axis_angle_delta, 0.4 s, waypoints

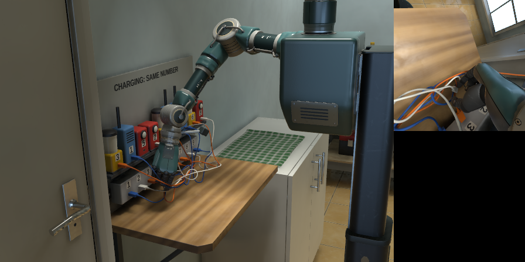R 515 -31 68, 35 -24 -91, -36 86 -36, 13, tips 15 27 125, 15 66 126, 7 44 74, -10 40 66, -22 39 59. Base. Camera -146 1043 625, 43 -85 -29, -90 -44 -3

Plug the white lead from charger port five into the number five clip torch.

position: -0.4 -0.3 -0.7; rotation: 0.28 -0.90 0.34 3.6; gripper: 1.0; thumb: 0.0 0.2 0.0; index: 0.0 -0.3 -0.1; middle: 0.0 0.0 0.0; ring: 0.0 0.0 0.0; little: 0.1 0.0 0.0
base: 0.0 0.0 0.0
